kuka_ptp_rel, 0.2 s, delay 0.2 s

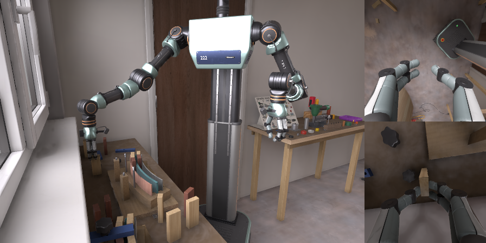R joints 35 25 37 21 -76 -63, 538 -488 900, 0 0 -100, 73 68 0, 11, tips 0 -15 145, 12 13 146, -12 13 146. L joints -19 27 131 27 -108 60, 305 298 1018, 0 0 -100, -75 -66 1, 23, tips 0 21 145, 12 -19 146, -12 -19 146. Torso joints 911. Base. Camera 1304 287 1320, -90 -37 -25, -38 93 -1

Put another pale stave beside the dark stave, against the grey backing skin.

R: PTP_REL {A1 -0.75, A2 0.18, A3 2.68, A4 0.15, A5 -1.90, A6 0.33}
R: GRIP(0.0)
L: GRIP(24.2)
